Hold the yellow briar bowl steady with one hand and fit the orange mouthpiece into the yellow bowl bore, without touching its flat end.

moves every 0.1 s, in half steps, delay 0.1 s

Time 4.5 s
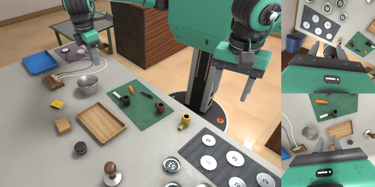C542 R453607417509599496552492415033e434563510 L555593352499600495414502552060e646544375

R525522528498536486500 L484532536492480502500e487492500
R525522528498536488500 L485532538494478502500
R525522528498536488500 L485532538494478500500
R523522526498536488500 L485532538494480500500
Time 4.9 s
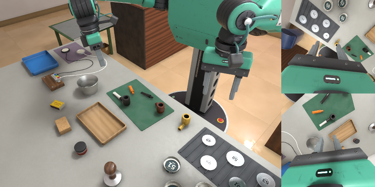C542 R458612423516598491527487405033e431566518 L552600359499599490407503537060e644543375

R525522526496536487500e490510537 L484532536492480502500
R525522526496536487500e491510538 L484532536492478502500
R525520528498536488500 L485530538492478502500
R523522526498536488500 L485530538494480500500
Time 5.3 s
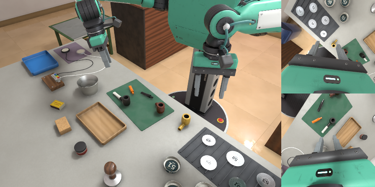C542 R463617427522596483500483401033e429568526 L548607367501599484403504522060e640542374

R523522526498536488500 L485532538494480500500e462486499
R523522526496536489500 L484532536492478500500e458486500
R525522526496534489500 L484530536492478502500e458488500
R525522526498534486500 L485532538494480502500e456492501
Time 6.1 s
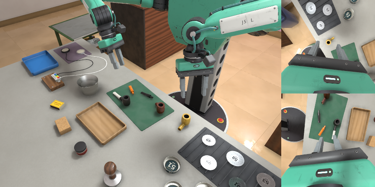C542 R472627437526591467448485416033e427574542 L541620382506597475400504492060e624537375

R523522526498536488500 L484532536494480502500
R523522526498536488500 L486534536492480502500
R522524524498536488500 L491540530492480500500
R524524524498536488500e501508525 L494546521494480500500e444506503
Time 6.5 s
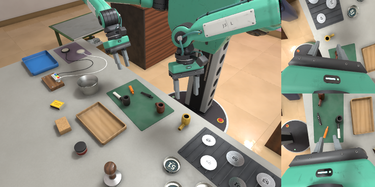C542 R477632442524588459427489433033e427577549 L538628389509595471403502476060e613536376

R521530519498536488500e501508516 L499550509494482502500
R518536511496536489500 L503550501496486501500e471528488
R516548499496534489500 L507544496496490501500e487548477
R513556488499530490500 L506540492498492501500e493548477
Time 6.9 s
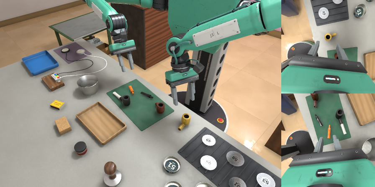C542 R480639446520585451411495454033e427579553 L537638391513594470406501465060e604539376

R509556482500526492500 L506534494498494501500e491534486
R506548486498522494500 L505528496498496501500
R504530492499514496500 L504516499498498501500
R501512497
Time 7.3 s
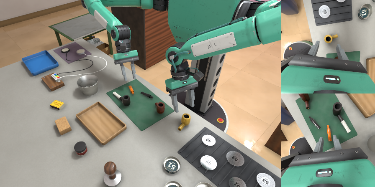C542 R482650442516584448404500471033e426585549 L538645389514594469408500461060e602546373

hold
hold
R503498501
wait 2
R503496501 L503498501
hold
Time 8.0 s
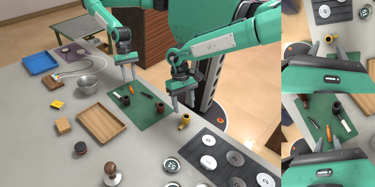C542 R482651442515584448404500472033e426587549 L538645389514594468408500461060e602547372

hold
R504500499 L502500499
R504508492 L505512494501500502500e508526487
R503516484 L509526489e516548476
R505522477 L512536484503502501500e516548478
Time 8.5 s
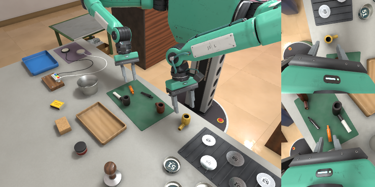C542 R482652442515584448404500472033e426587548 L538646389513594468408500461060e603548372

R505522477 L510538484e514550479
R505522484 L507534487e514556479
R507520487 L505530490
R505514490498498501500 L504522492
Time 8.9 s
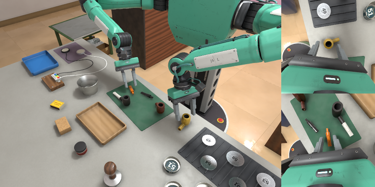C542 R482657437515584448404500472033e426589542 L540654385513594469408500461060e606559367

R504510492 L505516496
R501506497500500500500 L504508499
hold
hold
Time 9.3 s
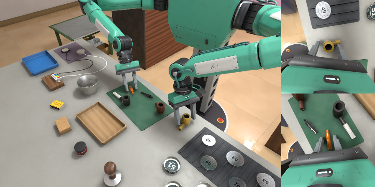C542 R483659435516584448404500471033e426591540 L540658384513594469408500461060e606562366

hold
R503498501500500500467 L501498502501500502460
L501498502501500502460
L503498501500500500460
L503500501500500500465
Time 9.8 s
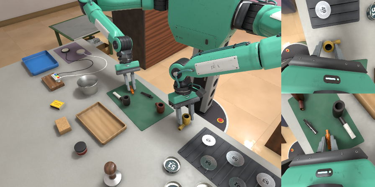C542 R483659435516584448404500471013e426591540 L540658384512594469408499461035e607562366

hold
hold
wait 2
R501478502 L500480500
R501454502 L500458500
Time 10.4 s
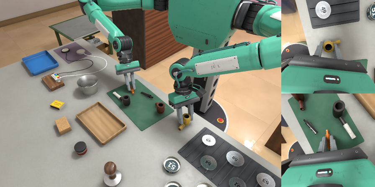C542 R483659435516584448404500471013e426591540 L540658384512594469408499461035e607562366

R503432501 L500436500500504500500
R505424496500496500500e501458497 L501430502500510500500e521464508
R514434477501484502500 L498444501500520500500e518468509
R524454457501470502500 L496466501499530498500
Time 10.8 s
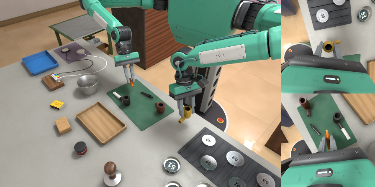C542 R483645435517584448405500469013e426585541 L540645384510595469406499466035e611557367

R531480444503464503500 L494482500499536498500
R531494444503462501500 L493488498500538500500
R531500446501462502500 L494492500501538502500
R532500448501462502500 L495494504501538502500
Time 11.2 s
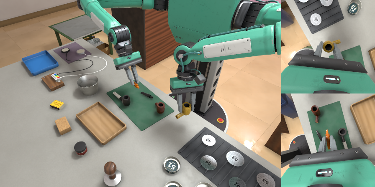C542 R489642423528585455416499446013e427581529 L538642384503594467400500491035e614554368

R532500448501462504500 L493496504500538500500e511496501
R529500447501462504500 L492498502498538501500
R528502449503464501500 L492498502500538500500
R528500449503464501500e527514425 L495498504500536500500
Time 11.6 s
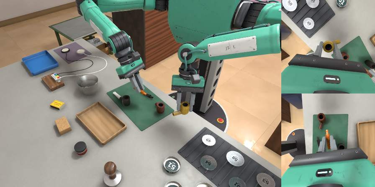C542 R495642412537586466434499425013e430583514 L537641384493594467402499519035e617554368

R529500447501462504500 L495498504500536500500
R529500447501462504500 L495498504500538500500
R528502449501464502500 L495500504500538500500
R531498453501466502500 L493498504500536500500
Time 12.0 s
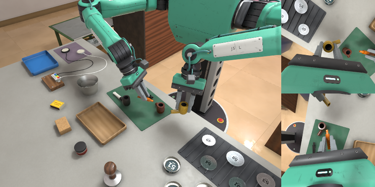C542 R501643401543588479457500410013e436586498 L535641384485594470411500545035e621554367

R539500458501472502500 L494498506500530500500
R546498467501480502500 L495498506500526500500
R543498478501490502500 L497498503500520500500
R536498489 L497498503500514500500
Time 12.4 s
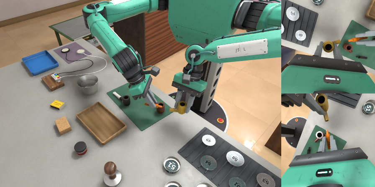C542 R509643392546588488474500403013e445588484 L534641385479594473422500563035e624556366

R522498497498500501500 L499498503500508500500
hold
hold
hold
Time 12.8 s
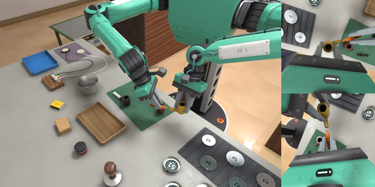C542 R513643391545588488474500403013e447588481 L534641385477594475425500567035e626556366

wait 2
R499498503 L497496505
R497498503
L499498504
hold
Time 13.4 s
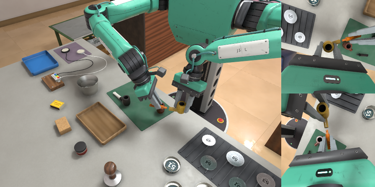C542 R513643391545588488474500403013e447588481 L534641385477594475425500566035e625556366

hold
R503500501502498499500
R506500500503496501500
R506500500
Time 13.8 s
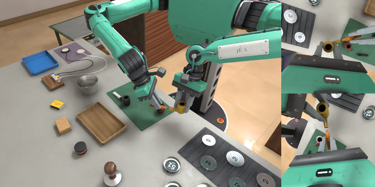C542 R513643391546588489475501403013e447588481 L534641385477594475425500566035e625556366

R504498501503498501500
R503498501
hold
hold
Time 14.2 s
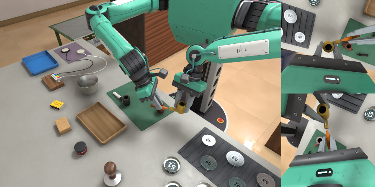C542 R514643391545589491476502403013e448588479 L534641385477594475425500566035e625556366

hold
R501500504
R505500503497502499500
R507500502e501498497
R507498502 Le497496503
R506496500
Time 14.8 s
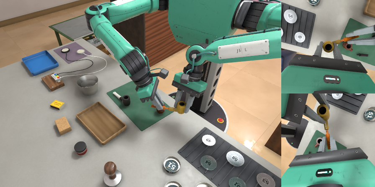C542 R515644390545588489475501403013e448588479 L534641385477594475425500566035e625556366

R506496500
hold
hold
hold
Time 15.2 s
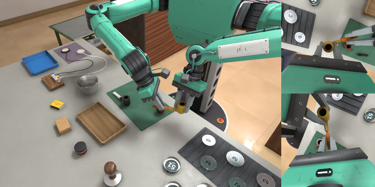C542 R516644390545589489476501403013e449587479 L534641385477594475425500566035e625556367

R507498502515500495500
R510498499531500492500
R512498498539500490500
R510498499539500490500
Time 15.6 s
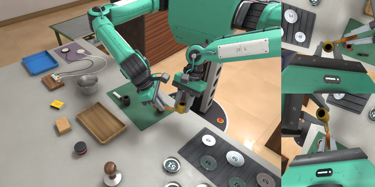C542 R516644390548588502476516404013e452588475 L534641385478594474425501566035e625556367

R511498501541500489500
R513498500541500489500
R515498500539500490500
R515496500532500490500
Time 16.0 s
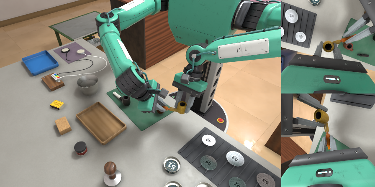C542 R517644389554580527478544413013e462591466 L534641385479594474425501566035e625555367

R515496500507500496500
R515496502480500502500
R513494502463502507500
R514494504458502507500
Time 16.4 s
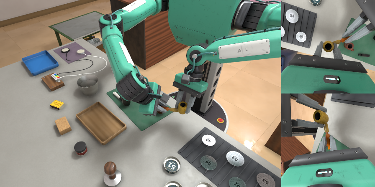C542 R518644389553580527478544413013e465592463 L535641385479594474425501566035e625555367

R511494503458500505500
R511496503459500504500
R511496501460500506500e463486537
R511496503464500505500
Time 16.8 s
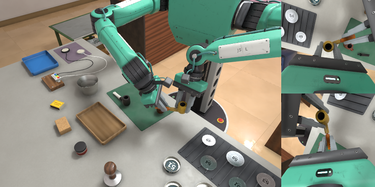C542 R519644389548588503475516404013e455589472 L535641385479594475425501566034e625555367

R513494502489500499500
R513496500518500492500
R512496498536498489500
R512496498538500486500
